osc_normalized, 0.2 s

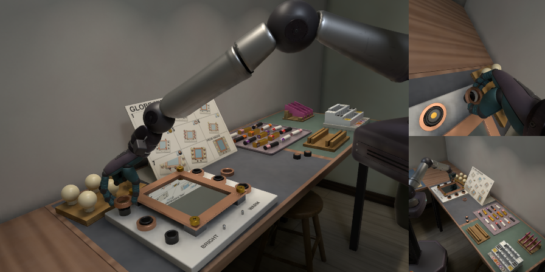R 304 703 66, 0 0 -100, 27 96 0, 40, tips 15 18 124, 24 73 126, 6 73 125, -10 43 56, -22 42 51. Base. Camera -394 640 436, 93 -22 -31, -24 -97 -6

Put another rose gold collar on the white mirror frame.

[-0.002, 0.001, -0.064, 0.000, 0.000, 0.000, 0.48, 0.000, 0.000, 0.000, 0.000, 0.000, 0.000, 0.000, 0.000, 0.000, 0.000, 0.000, 0.000, 0.000, 0.000, 0.000, 0.000, 0.000, 0.000]
